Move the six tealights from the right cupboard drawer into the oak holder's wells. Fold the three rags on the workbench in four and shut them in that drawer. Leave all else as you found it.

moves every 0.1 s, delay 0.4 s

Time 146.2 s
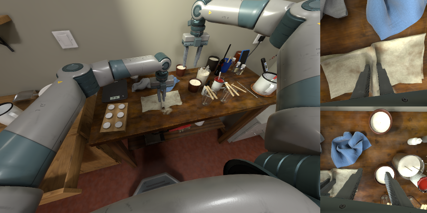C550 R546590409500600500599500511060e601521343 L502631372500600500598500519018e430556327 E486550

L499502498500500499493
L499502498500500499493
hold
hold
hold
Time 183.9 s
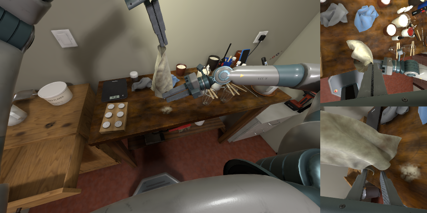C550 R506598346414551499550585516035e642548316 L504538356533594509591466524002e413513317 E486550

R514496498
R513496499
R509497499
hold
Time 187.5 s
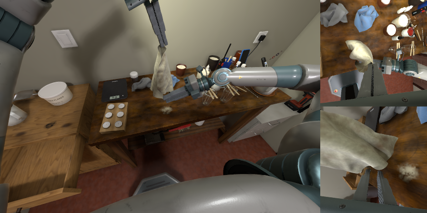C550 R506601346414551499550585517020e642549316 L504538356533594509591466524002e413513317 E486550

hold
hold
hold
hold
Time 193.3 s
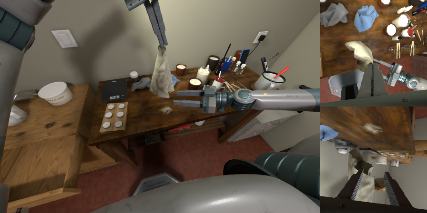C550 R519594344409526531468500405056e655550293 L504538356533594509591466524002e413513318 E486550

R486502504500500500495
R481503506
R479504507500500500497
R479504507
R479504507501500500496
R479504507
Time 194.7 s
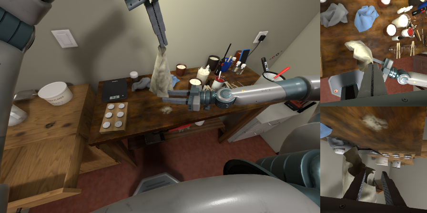C550 R505598349408526531468500405042e645550312 L504538356533594509591466524002e413513317 E486550

hold
R499499499
hold
hold
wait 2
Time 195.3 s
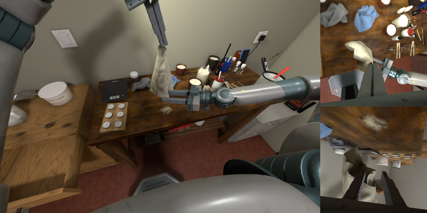C550 R505598350408526531468500405042e644550312 L504538356533594509591466524002e413513317 E486550

R499499499500500500460
R499499499500500500460
R499499499500500500470
hold
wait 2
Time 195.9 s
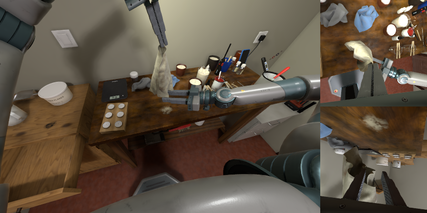C550 R505598350408526531468500405030e644550312 L504538356533594509591466524002e413513317 E486550

hold
hold
hold
hold
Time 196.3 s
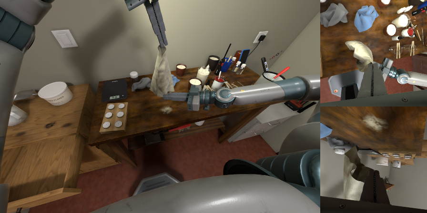C550 R505598350408526531468500405002e644550312 L504538356533594509591466524002e413513317 E486550

hold
hold
hold
hold
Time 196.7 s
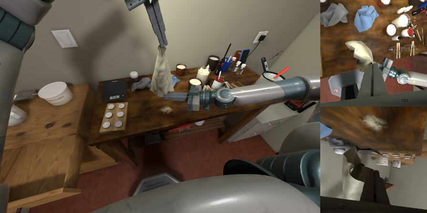C550 R505598350408526531468500405002e644550312 L504538356533594509591466524002e413513317 E486550

hold
hold
hold
hold
R498498497500499500500 L499499499500499500500
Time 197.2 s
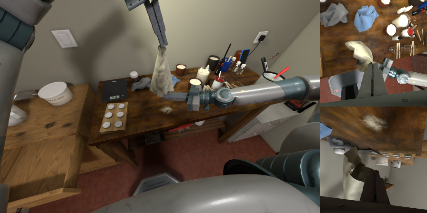C550 R505598350408526531468500405002e644550312 L504538356533594509591466524002e413513317 E486550

R492491491499495500500 L496501505499493502500
R486484485498489500500 L493504512498487503500
R482479480497485499500 L491506517497482505500
R482480478496484498500 L490507519497480505500
R484482477496484496500 L490507519497479506500
R487484478496485494500 L490506518498479506500
R491487479497485492500 L490506518497479506500
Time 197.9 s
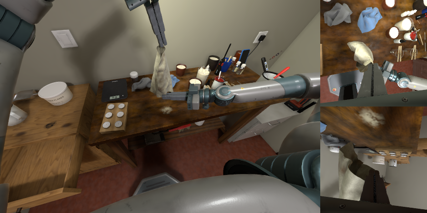C550 R503595347407526524475499403002e644549313 L503539359530595510589469533002e414513317 E486550

R495489481497486491500 L490506518497480506500
R498492482498488489500 L490507518497480506500
R501493485498489487500 L490508516497480506500
R503495488498491486500 L489509514497481504500
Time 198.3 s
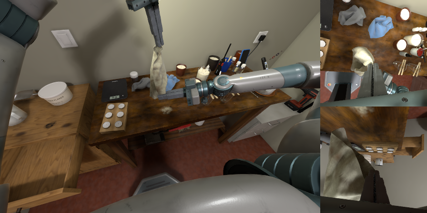C550 R498589340405532505493495400002e640542317 L500542365521597512581476554002e418510317 E486550

R506496490499492485500e484462504 L488510511497482503500
R508497493499493484500e485467503 L487511509497484502500
R511498496500495483500e486469501 L487512508497484502500
R514498500501497482500e487470499 L487512507497484502500
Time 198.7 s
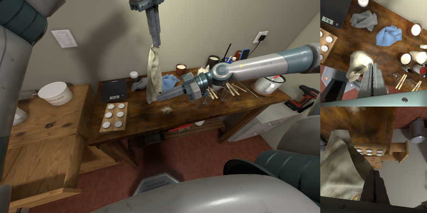C550 R497587335410543491506492401002e636530320 L496545372511599511567484573002e423509318 E486550

R516498503502499481500e487471498 L487513507496484502500
R518496506502500480500e489471497 L488512507496485502500
R520495508503502480500e488472496 L488512507496485502500
R522493512504503480500e489474495 L488513507497485502500
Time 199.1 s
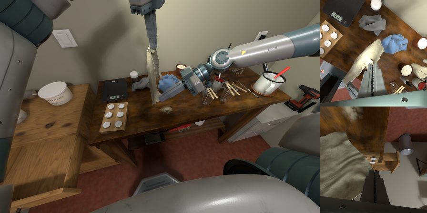C550 R500586333421559484512489401002e631518321 L493549376507599509552489585002e426509318 E486550

R523492514505505480500e490476495 L488513506497484502500
R525489517506507480500e490478494 L488513506497484502500
R524487518506508481500e491480495 L488512506497485502500
R518490513505506487500 L491508504498490501500
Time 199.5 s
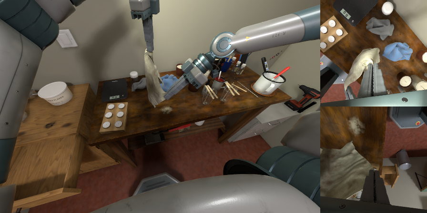C550 R507585336436575487508489401002e627508319 L489553379503600505536494593002e427511319 E486550

hold
L498500499500498500500
R500499499500501499500
hold
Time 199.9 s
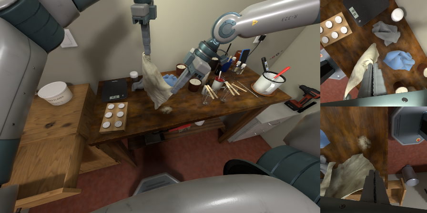C550 R515581342453588496499495400002e624500317 L485558381500600501519499598002e428513320 E486550

hold
hold
hold
hold
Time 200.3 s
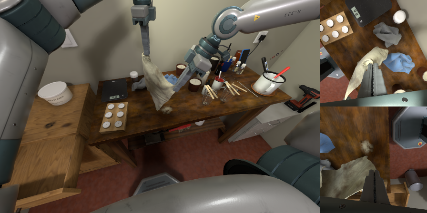C550 R517580343456590498497496400002e624498316 L484558382500600501516499599002e428514321 E486550

L499499499
hold
hold
hold
